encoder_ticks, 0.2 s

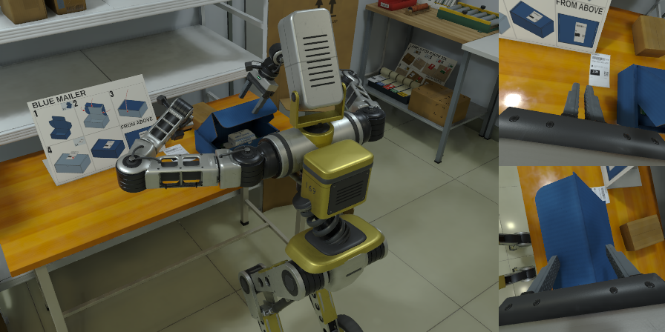R joints 85 31 -61 104 -92 88 -25, 458 -32 972, 23 43 -87, 96 5 28, 79. L joints 96 72 -85 126 -114 74 55, 471 276 919, 62 -1 -79, -2 -100 0, 10. Torso joints 279. Base. Camera -879 776 1792, 70 -42 -57, -52 -86 0
3021,2399,1358,3226,998,3052,1761,79,3137,2868,1076,3481,756,2893,2678,10,279,0,0,2048

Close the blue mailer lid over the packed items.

2992,2420,1349,3277,978,3033,1783,79,3128,2810,1088,3334,883,2860,2527,10,279,0,0,2048
